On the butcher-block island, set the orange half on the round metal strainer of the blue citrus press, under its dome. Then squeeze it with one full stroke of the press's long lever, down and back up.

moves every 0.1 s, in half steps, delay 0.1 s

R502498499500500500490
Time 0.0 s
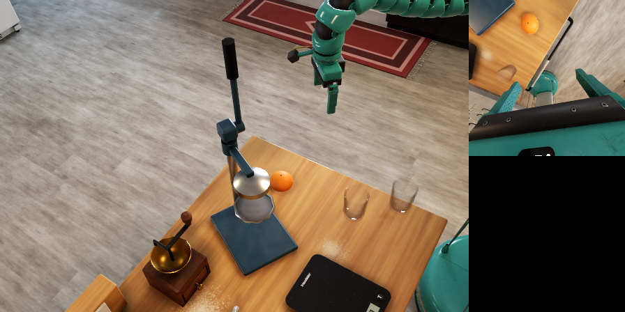C549 R543716489500600500483500598110e591658513

R493506496499500502500
R480520492498500506500
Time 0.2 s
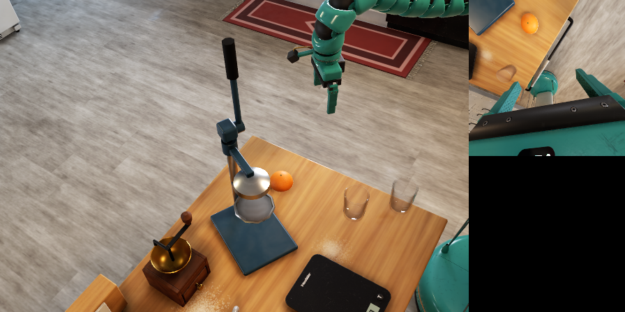C549 R543716489500600500483500598110e591658513

R466538488498498512500
R453552484497498518500
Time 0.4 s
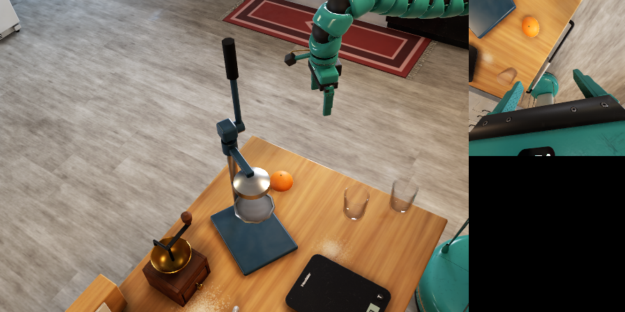C549 R541718488499600499483501598100e590659512

R451556483496498520500
R459544484497498518500
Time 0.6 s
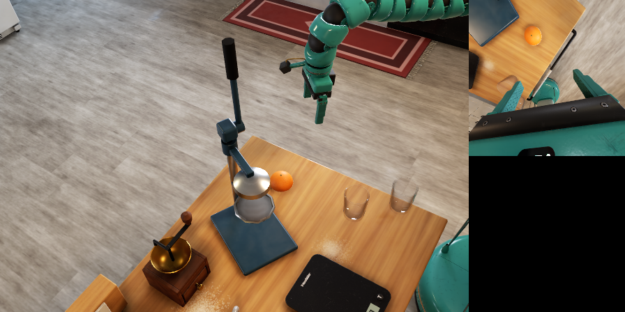C549 R534726486492600498482501598100e589661511

R469538484497498516500
R475534486497498516500
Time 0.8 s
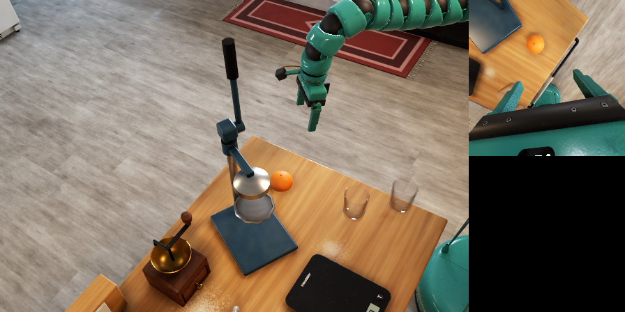C549 R529731485487599497481501598100e589667510

R477536487496498513500e505618456
R472540488495500515500e505608449
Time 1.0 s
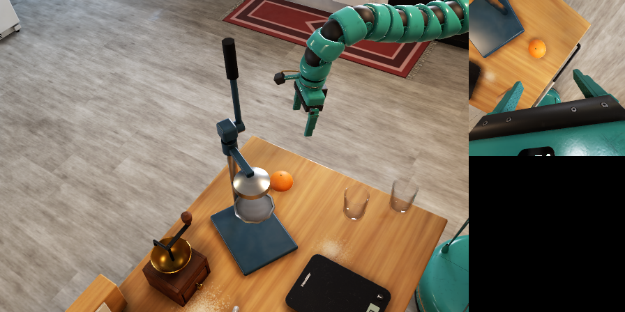C549 R527733483482598496480501598100e589675508

R472552488497500516500e513600443
R473554486497500518500e514584452
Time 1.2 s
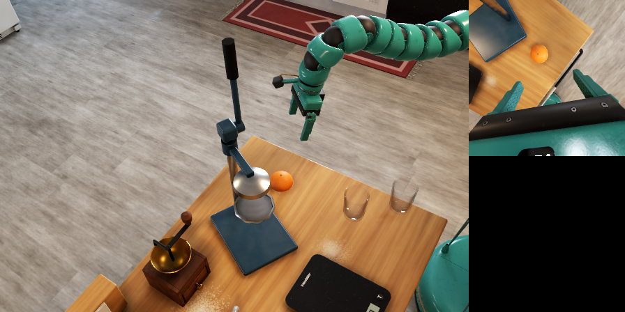C549 R524737482478597494479501598100e589685503

R477546487497500518500e517564465
R479542487497498518500e518558468
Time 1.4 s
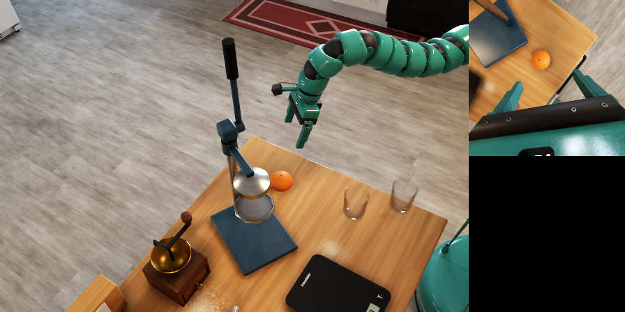C549 R521743481472596492479502598100e591694498

R478544483496498522500e521566458
R479548481497498524500e529570452
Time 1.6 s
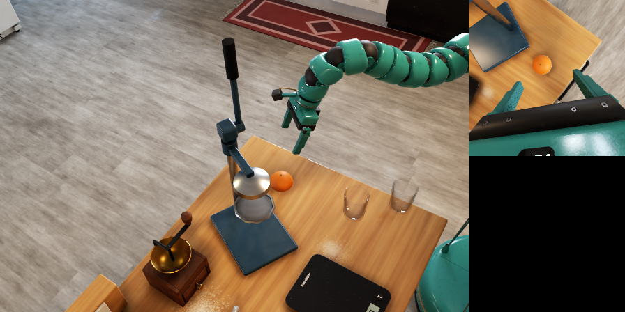C549 R518748480466593491478502598100e593700494

R484552478497498524500e533570452
R485552479494496527500e541580446
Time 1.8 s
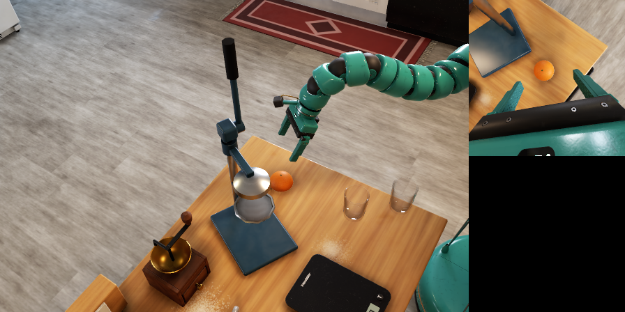C549 R516753478458590489477501597100e596707489

R489558480493496531500e546590445
R494558484494498534500e553592449
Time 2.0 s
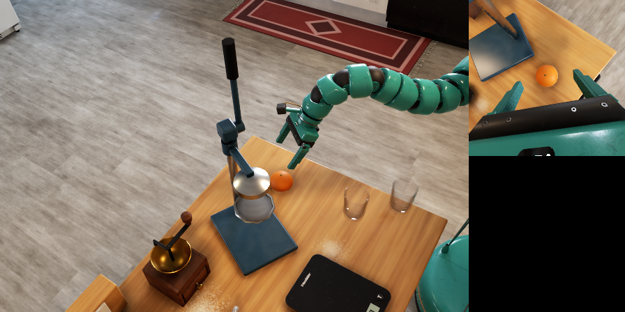C549 R514759475450585485476502597100e599715484

R501554484496498534500
R506546487498498529500
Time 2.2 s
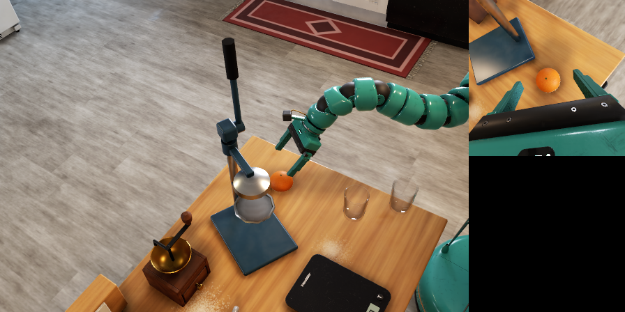C549 R514766474440578483474502597100e605725479

R509532492499498518500
R506518495499500510500
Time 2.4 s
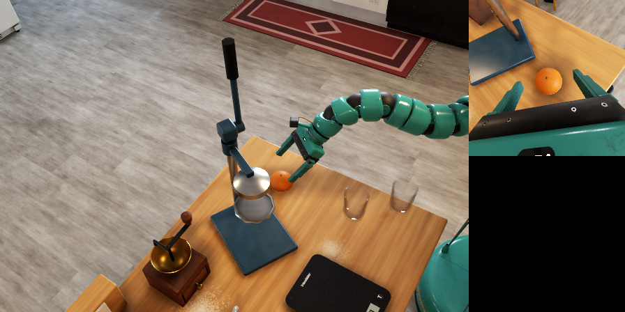C549 R514770473434572482474500596100e610731475

R503506497e504526499
hold
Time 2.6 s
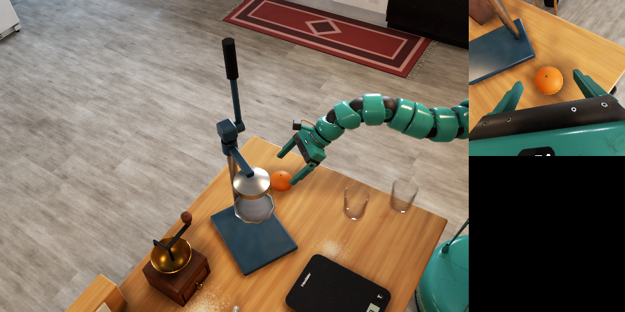C549 R514772473432571481474500596100e613734474

R503496497500500500500
R501494498500500500494
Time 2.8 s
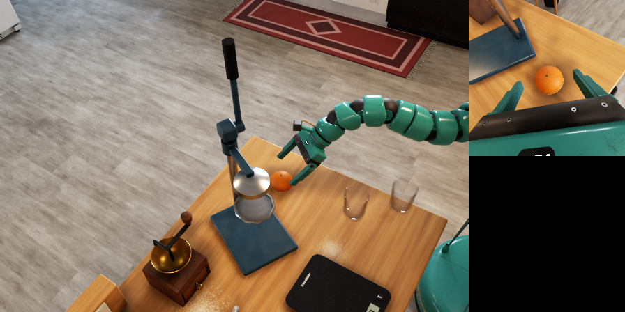C549 R515772473432571481474500596100e613736474

R499506498498500506500
R493518496497500511500
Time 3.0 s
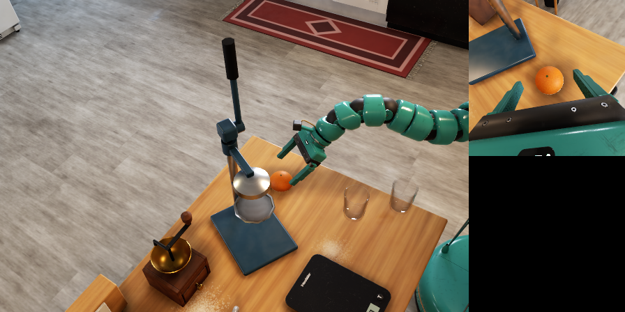C549 R514772473431570481473500596100e613736474

R492528493494500519500
R490532493494500525500e529552509
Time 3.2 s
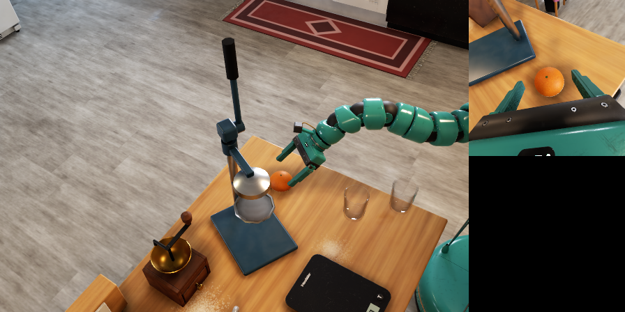C549 R513775472428566480474500596094e614738474

R496532493495500524500e527552508
R499524498497500518500e519534508
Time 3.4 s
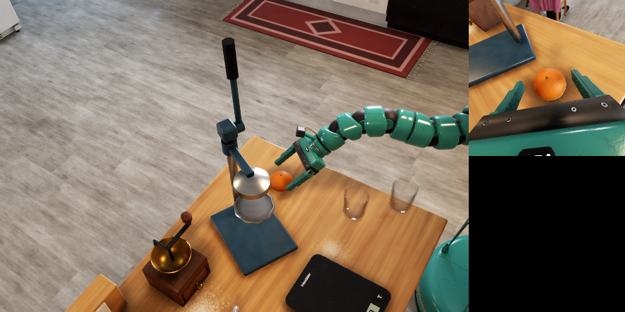C549 R512778471422559479473500596094e616743475

R500514500497500510500
R502502499
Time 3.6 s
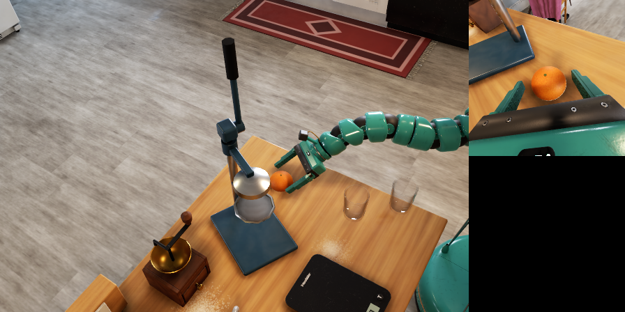C549 R512781471419555478473500596094e618747476

hold
R502498499499500502467
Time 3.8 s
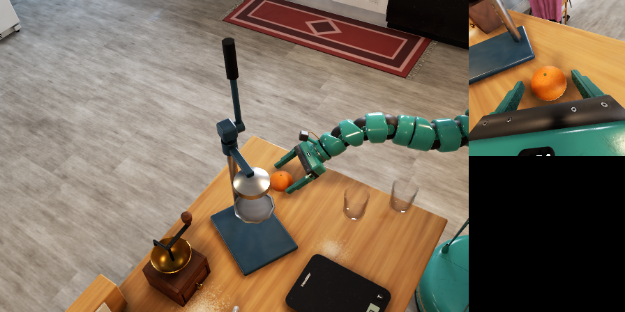C549 R512781471419554478473500596094e619747476

hold
hold
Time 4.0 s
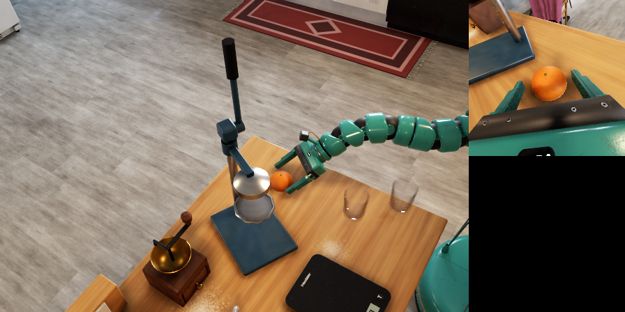C549 R512781471419553477473500596092e619748476

hold
hold
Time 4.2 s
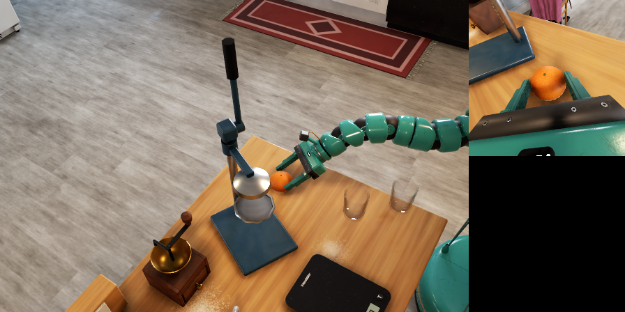C549 R512781471419553477473500596066e619748476

hold
R502498499
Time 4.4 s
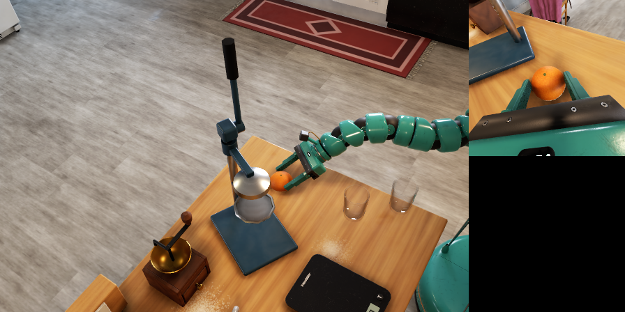C549 R512781472419553477473500596065e619748476

R502498499500500500495
hold
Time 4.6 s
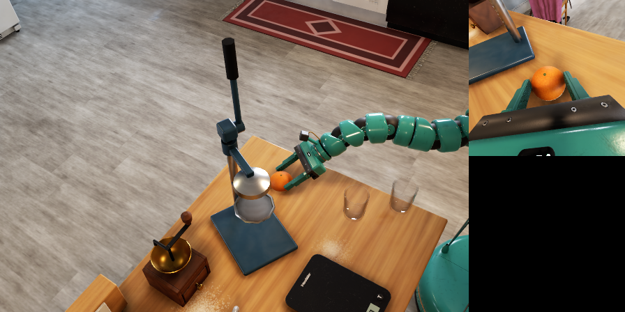C549 R512781472419553477473500596065e619748476

hold
hold
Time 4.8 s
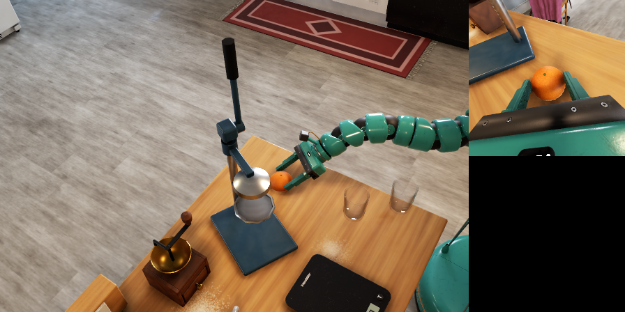C549 R512781472419553477473500596064e619748476

hold
hold
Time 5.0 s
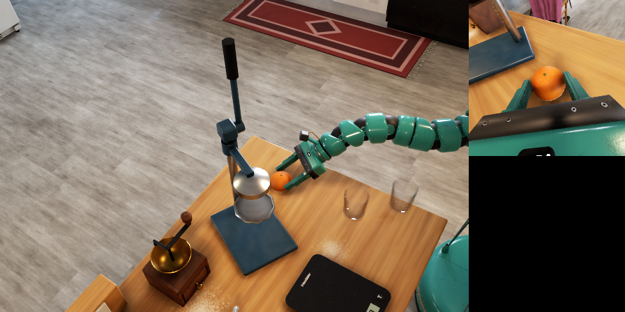C549 R512781472419553477473500596064e619748476

hold
R505496497
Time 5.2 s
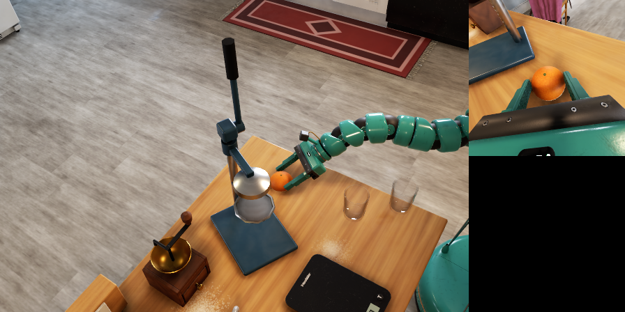C549 R512781472419553477473500596064e619748476

hold
hold
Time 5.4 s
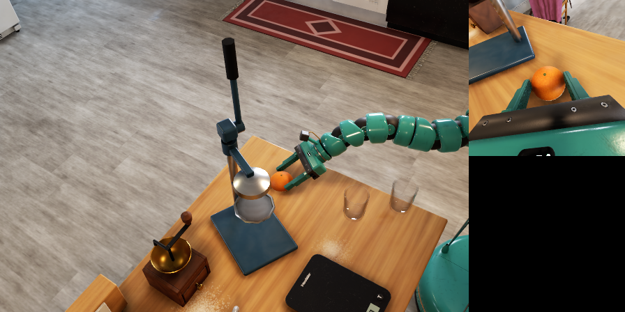C549 R512781471419554477473500596064e619748475

hold
R503478497
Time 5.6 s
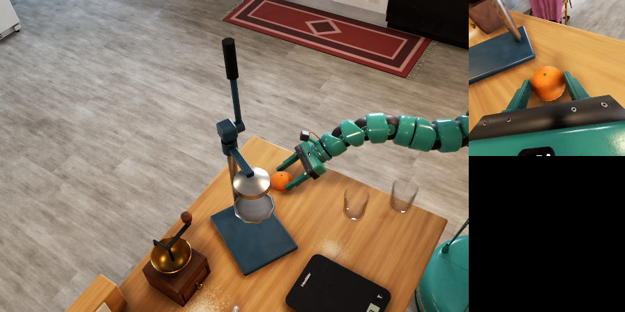C549 R512781471419554477473500596064e619748475

R505456491e500486487
R509432478e498480479
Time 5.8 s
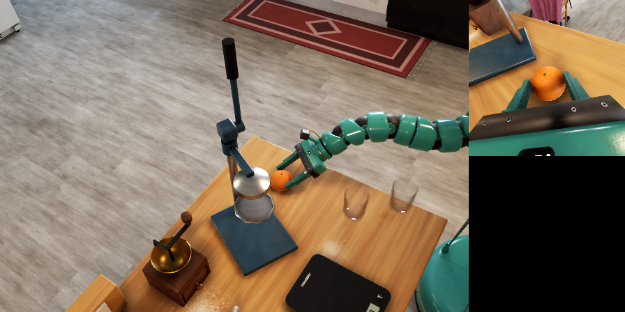C549 R512778471419553477473500596064e619747475

R511416462500496500500e498468470
R516408448500494500500e498464466
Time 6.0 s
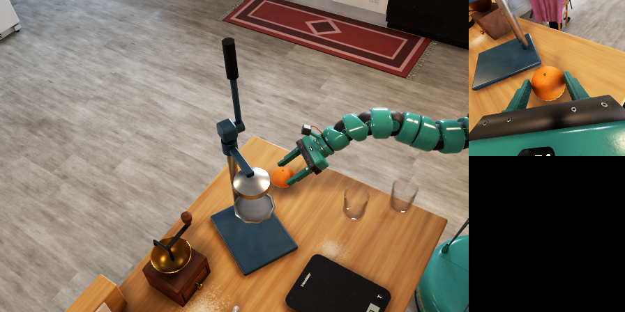C549 R513771469419553477473500596064e620745472

R520416433500492500500e503468461
R525428416500490500500
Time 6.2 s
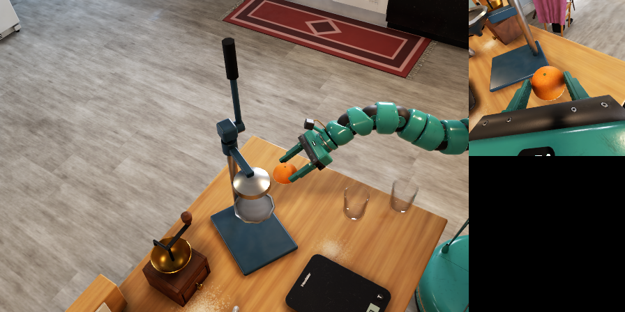C549 R515761463419554475471500596064e620741469

R528442408502490501500
R532460401502490501500
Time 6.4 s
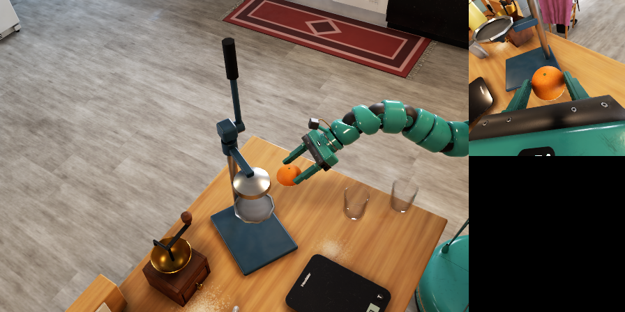C549 R517754454420554472467500594064e621737464

R532472401500492500500e520494456
R527482416
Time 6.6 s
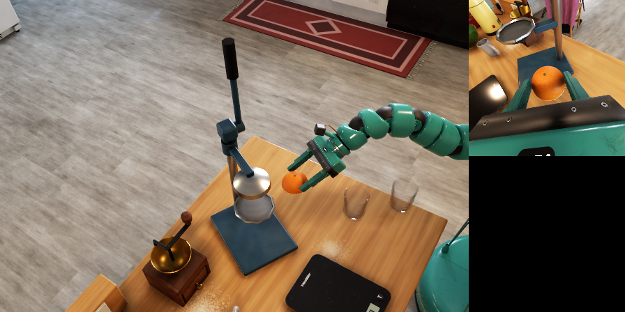C549 R521751444421554470464500593064e623734458

R520488439
R514496467
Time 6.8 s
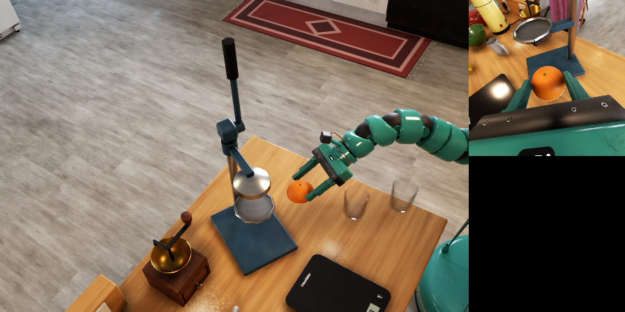C549 R523749435422554469463500593064e625734453

hold
hold
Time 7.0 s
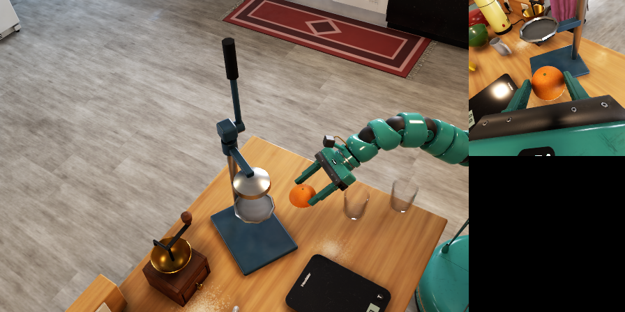C549 R524749433422554469463500593064e626734451

hold
R497480497
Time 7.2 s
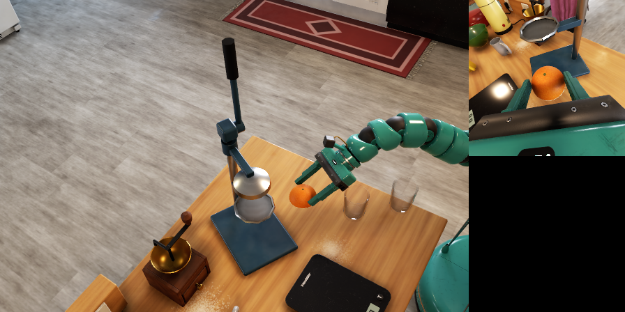C549 R524749433422554469463500593064e627734451

R489460495
R480442490
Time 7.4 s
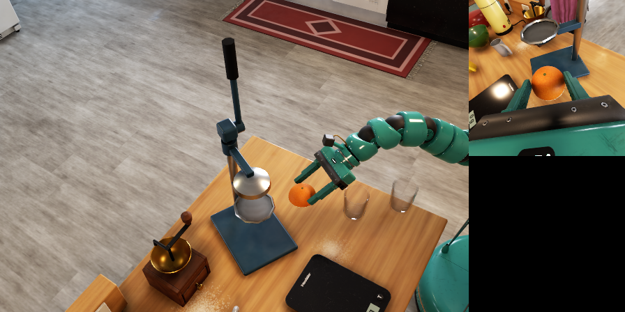C549 R523746433422554469463500593064e626733451

R469434484499498502500
R451448477
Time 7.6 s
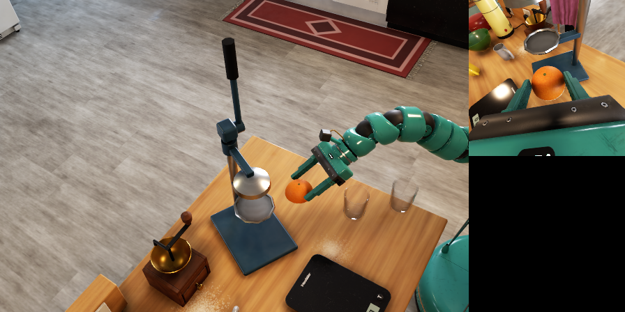C549 R520740431422554469463500593064e623730451

R437472473
R431486471
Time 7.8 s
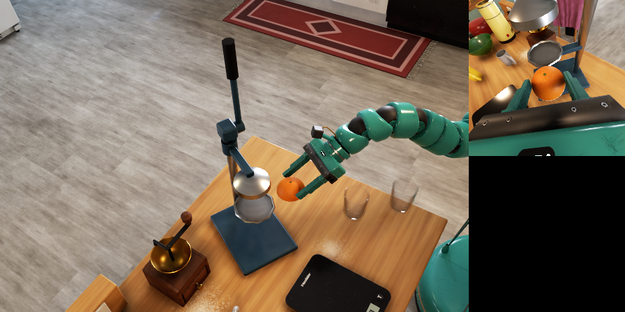C549 R514736429422554469463500593064e616726452

R433494472
R445498475
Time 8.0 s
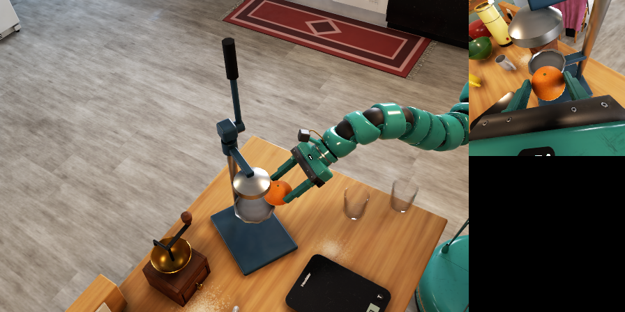C549 R506735425422554469463499593064e608723455

R456496480
R467496484
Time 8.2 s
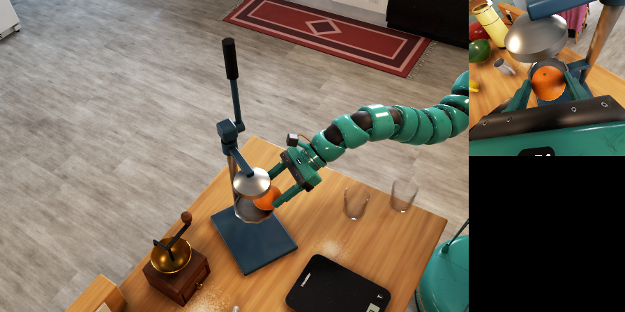C549 R501735424422554469463499593064e601720459

R474498488
R480500490
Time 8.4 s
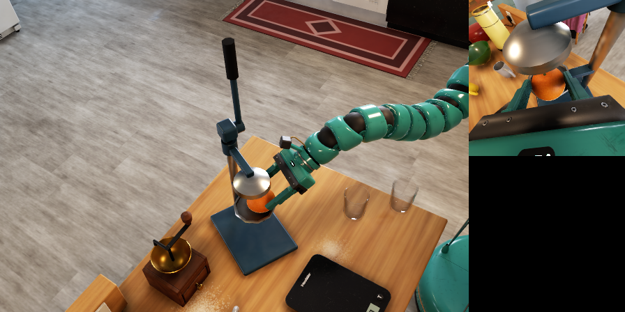C549 R496735422422554469463500593064e597718461

R486500492
R492506493
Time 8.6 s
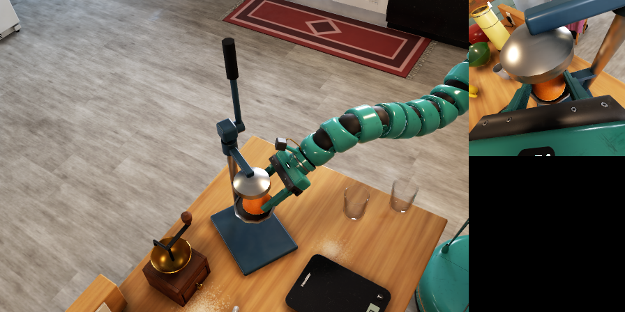C549 R493735421422554468463500593064e594716462

R497512497
R501512498
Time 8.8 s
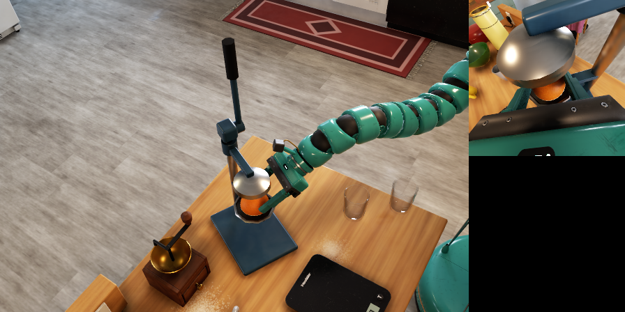C549 R492737420422554468462500593064e593715462

R502510499
hold
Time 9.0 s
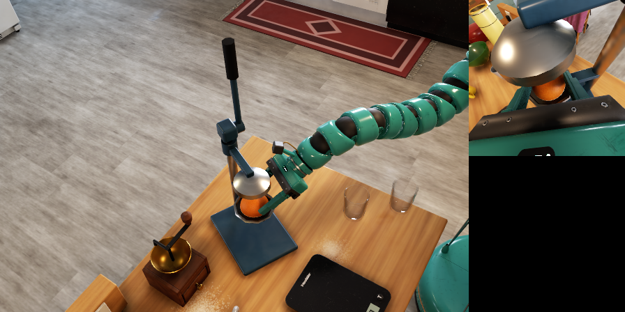C549 R492738420422554468462500593064e592716463

R503500497
hold
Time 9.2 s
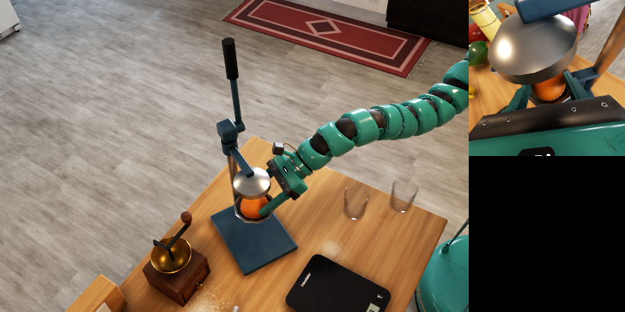C549 R492739420422554468462500593064e593717463

hold
R502498499500500500522
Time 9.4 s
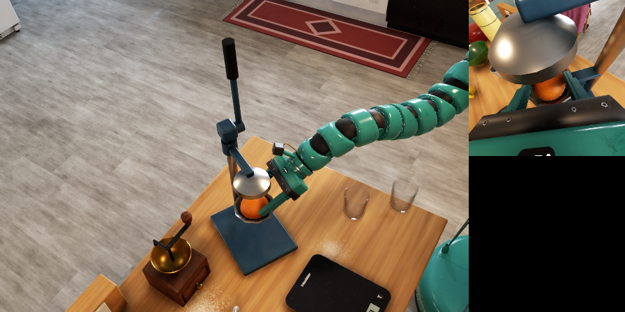C549 R492739420422554468462500593064e593717463

hold
hold
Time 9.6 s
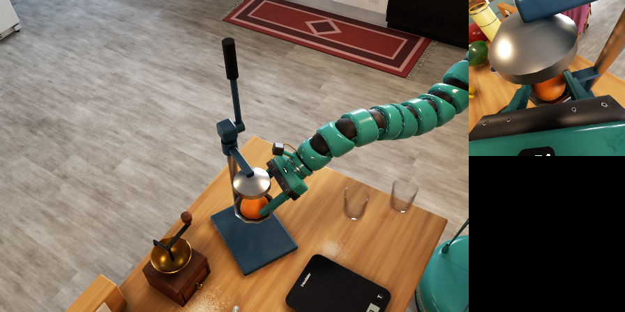C549 R492739420422554468462500593064e593717463

hold
hold
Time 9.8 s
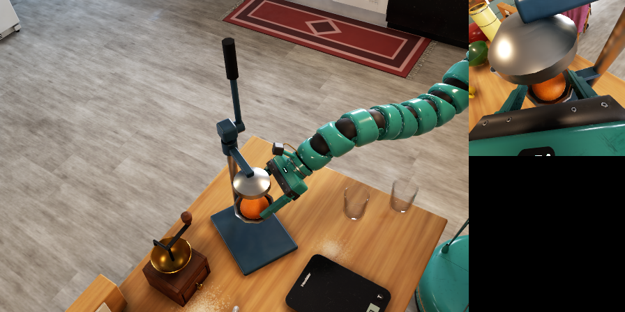C549 R492739420422554468462500593086e592717463

hold
R504496499
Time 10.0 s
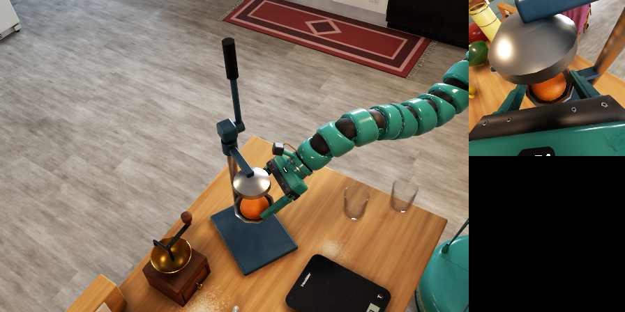C549 R492739420422554468462500593086e592717463

R516492503
R527488508
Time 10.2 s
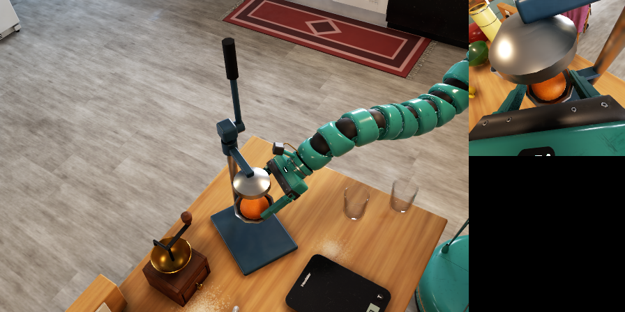C549 R493739420422554468462500593086e593717463

R542480513
R553468518
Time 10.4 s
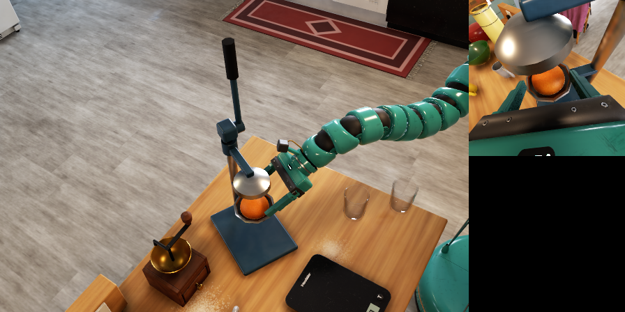C549 R496737422422554468462500593086e595718462

R561464520
R560460522
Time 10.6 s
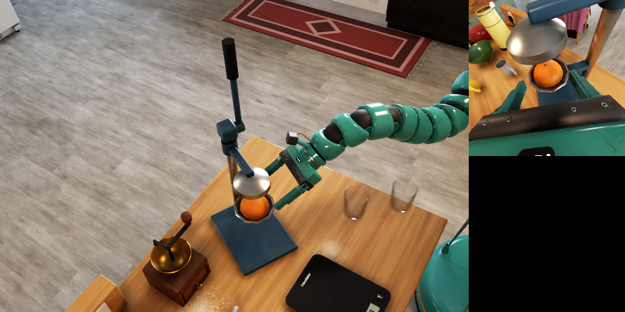C549 R502734424422553468462501592086e601720459

R551464517
R538470511
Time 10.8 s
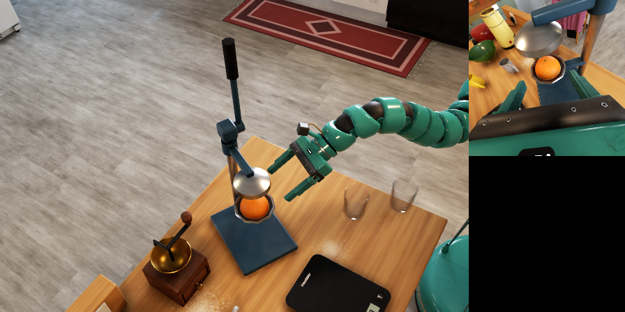C549 R508729427422553468462501592086e607720456

R522484504
R509496498
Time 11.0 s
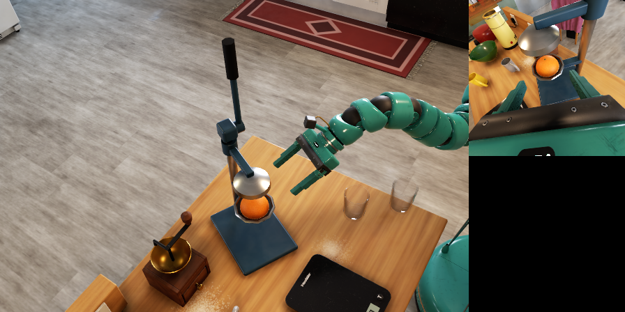C549 R512727428422553468462501593086e610719454

hold
hold
